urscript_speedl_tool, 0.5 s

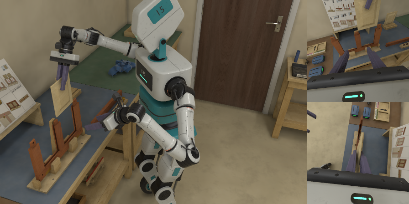R -423 782 1263, -15 89 -44, -95 0 33, 12. L -240 842 1071, -73 53 42, 50 0 87, 66. Base. Camera 1194, 1 56 83, 100 -2 0

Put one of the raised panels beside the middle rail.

speedl(in_tool([-0.014, 0.000, 0.011, 0.00, 0.00, 0.00]), a=5) # right
rq_move(255) # right
speedl(in_tool([0.000, 0.000, 0.000, 0.00, 0.00, 0.00]), a=5) # left
rq_move(123) # left
set_base([0.000, 0.000, 0.000])
